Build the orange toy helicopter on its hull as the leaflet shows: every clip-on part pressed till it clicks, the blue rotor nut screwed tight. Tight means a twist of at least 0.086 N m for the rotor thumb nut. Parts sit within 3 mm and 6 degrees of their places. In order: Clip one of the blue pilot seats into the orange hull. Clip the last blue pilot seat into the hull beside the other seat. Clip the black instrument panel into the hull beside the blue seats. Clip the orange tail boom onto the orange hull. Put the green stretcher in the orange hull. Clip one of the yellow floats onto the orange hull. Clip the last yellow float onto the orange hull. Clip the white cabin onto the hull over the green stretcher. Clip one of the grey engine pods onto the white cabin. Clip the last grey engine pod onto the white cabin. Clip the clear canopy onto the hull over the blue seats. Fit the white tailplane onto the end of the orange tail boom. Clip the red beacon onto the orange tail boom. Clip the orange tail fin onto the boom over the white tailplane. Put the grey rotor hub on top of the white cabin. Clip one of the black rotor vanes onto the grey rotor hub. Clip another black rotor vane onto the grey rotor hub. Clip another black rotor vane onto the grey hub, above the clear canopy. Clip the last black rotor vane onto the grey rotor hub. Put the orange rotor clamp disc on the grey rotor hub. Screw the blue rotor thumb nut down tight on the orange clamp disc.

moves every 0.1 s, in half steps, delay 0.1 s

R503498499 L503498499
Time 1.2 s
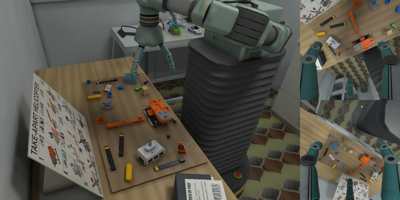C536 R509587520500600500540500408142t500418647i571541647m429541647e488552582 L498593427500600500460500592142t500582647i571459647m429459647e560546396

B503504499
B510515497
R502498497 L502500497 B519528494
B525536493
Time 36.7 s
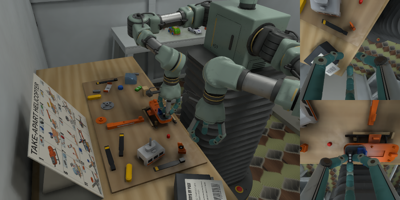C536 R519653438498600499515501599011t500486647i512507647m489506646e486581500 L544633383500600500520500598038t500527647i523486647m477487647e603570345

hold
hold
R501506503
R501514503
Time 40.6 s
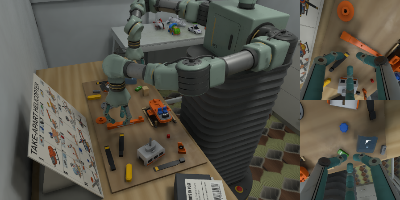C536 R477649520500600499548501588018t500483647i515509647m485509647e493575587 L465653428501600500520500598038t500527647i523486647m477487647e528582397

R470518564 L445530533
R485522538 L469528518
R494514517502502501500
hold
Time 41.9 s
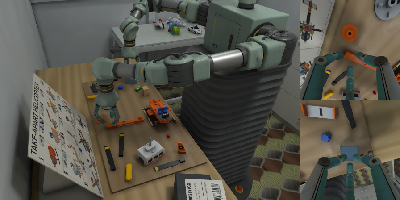C536 R472653529499600500551501586018t500483647i515509647m485509647e497576593 L457658433500600500520500598038t500527647i523486647m477487647e523586409

hold
hold
hold
Rt500494500i505503500m495503500 L505516496
Rt500486500i512507500m488507500 L505532496
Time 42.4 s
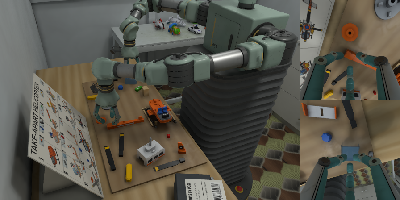C536 R472653528499600500551501586018t500483647i515509647m485509647e497576592 L458658433500600500520500598038t500527647i523486647m477487647e523586409

Rt500479500i518511500m482510500 L505540496
Rt500475500i522513500m478513500 L504534498
L504520498
L506510499
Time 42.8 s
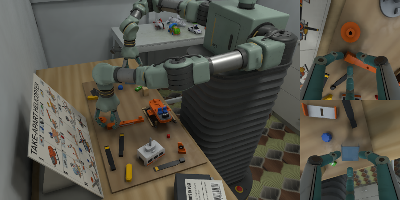C536 R472653528499600500551501586067t500457647i535521647m465521647e497576592 L458664432500600500520500598038t500527647i523486647m477487647e523590410

L506500499501500503500
hold
hold
hold
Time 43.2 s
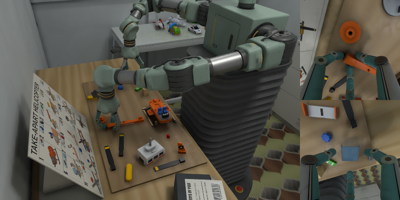C536 R472653528499600500551501586079t500452647i541524647m459524647e497576592 L458665432499600500520500598038t500527647i523486647m477487647e524591409

L503498499
hold
hold
hold
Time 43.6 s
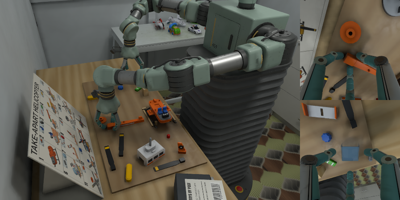C536 R472653528499600500551501586079t500452647i541524647m459524647e497576592 L458665432499600500520500598038t500527647i523486647m477487647e524591409

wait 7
R504500498
R504512498500502500500
R504528498
R503544499501502498500
R503552499500502500500
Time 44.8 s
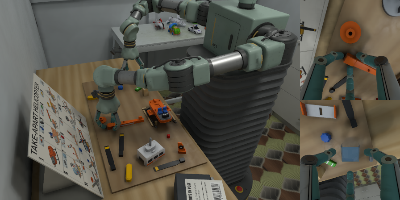C536 R473656528500600500552500586079t500452647i541524647m459524647e497578592 L458665432499600500520500598038t500527647i523486647m477487647e524591409

R503548499
R503536499
R503520499
hold
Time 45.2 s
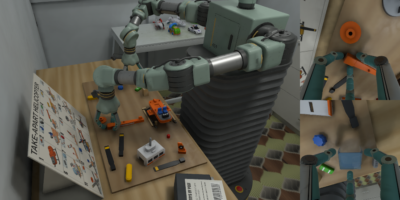C536 R473663528500600500552500585079t500452647i541524647m459524647e496582591 L458665432499600500520500598038t500527647i523486647m477487647e524591409

hold
hold
hold
Rt500505500i496497500m504497500 Lt500495500i496503500m504502500
hold
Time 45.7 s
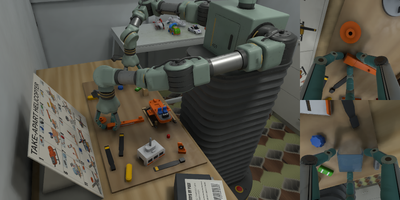C536 R473664528500600500552500585078t500453647i540524647m459524647e496582591 L458665432499600500520500598036t500526647i523487647m477487647e524591409

Rt500505500i496497500m504497500 Lt500495500i496502500m504503500
Rt500505500i496498500m505498500 Lt500495500i495502500m504503500
Rt500505500i496498500m505498500 Lt500495500i495502500m504503500
Rt500505500i496498500m505497500 Lt500499500i499500500m501501500
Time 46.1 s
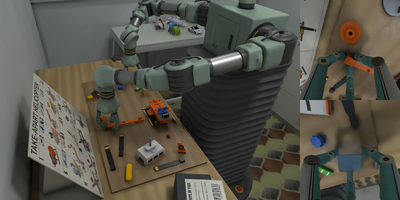C536 R473664528500600500552500585066t500459647i536521647m465521647e496582591 L458665432499600500520500598027t500521647i518489647m481489647e524591409

Rt500501500i499499500m502499500 Lt500496497i496503497m505503497
Rt500504499i494496499m506496499 Lt500494497i493505496m508505496
Rt500506498i492495498m508495498
Li494503498
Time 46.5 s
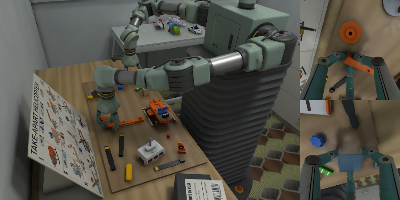C536 R473664528500600500552500585064t500460647i535521647m466520647e496582591 L458665432499600500520500598025t500520647i518490646m482489647e524591409

Rm507496498
hold
Li494503497
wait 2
L504484498
L506468499
L506446499500498500500
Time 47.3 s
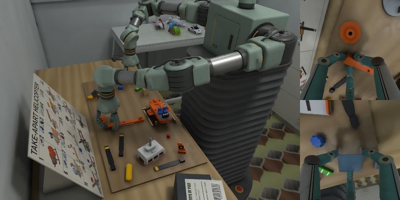C536 R473664528500600500552500585064t500460646i535521647m466520647e496582591 L458664432499600500520500598025t500520647i517490646m482489647e524590409

L511428505500492500500
L530420517500474500500e506460473
L552420534500454500500
L570438546501436498500
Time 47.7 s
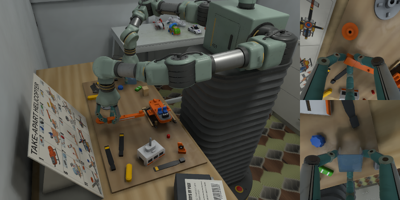C536 R473664528500600500552500585064t500460646i535521647m466520647e496582591 L460654434499600500512500599025t500520647i517490646m482489647e525583404

L580458552501424498500
L584478555501420498500
L584490557502418501500
L586496559502418501500
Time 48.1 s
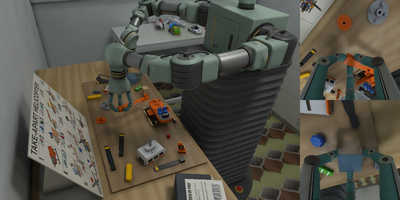C536 R473664528500600500552500585064t500460646i535521647m466520647e496582591 L472647442500600500471500596025t500520647i517490646m482489647e527582397

Ri494495498 L586498559503418499500e507532490
L586498559501418498500e504536498
L583498559501418498500e502538504
L583496559501418498500e500538512
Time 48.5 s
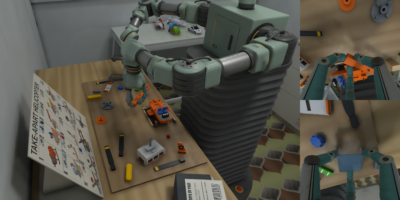C536 R473664528500600500552500585064t500460646i536520646m466520647e496582591 L484647451499600500436499577025t500520647i517490646m482489647e528585395

L583498559501418498500e499542516
L579498554501422498500
L571502549502430501500
L557510537500446500500
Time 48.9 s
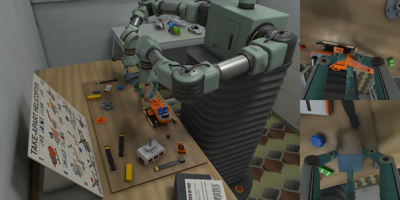C536 R473664528500600500552500585064t500460646i536520646m466520647e496582591 L499647462500600500407500536025t500520647i517490646m482489647e528593398

L540518526500462500500
L523516515501478498500
Li495503498m507506496
hold
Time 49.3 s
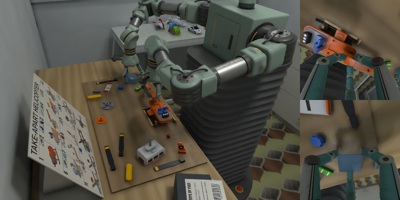C536 R473664528500600500552500585064t500460646i536520646m466520647e496582591 L505650466500600500401500515025t500520647i517490646m482489647e529597400

hold
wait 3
L501498498
hold
hold
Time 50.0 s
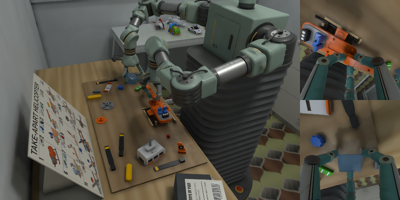C536 R473664528500600500552500585064t500460646i536520646m466520647e496582591 L505650466500600500401500515025t500520647i517490646m482490646e529598400

hold
L503500499499502502500
L503502499498504503500
L503506499
L503510499
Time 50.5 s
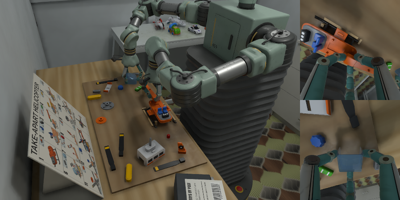C536 R473664528500600500552500585064t500460646i536520646m466520647e496582591 L505651466499600500401499516025t500520647i517490646m482490646e528598400

hold
hold
hold
hold
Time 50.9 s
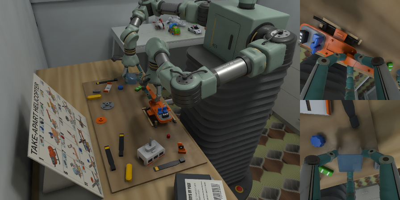C536 R473664528500600500552500585064t500460646i536520646m466520647e496582591 L505652466499600499401499516025t500520647i517490646m482490646e529598400

hold
L504498501
hold
L504500501
Ri492495499m505496499
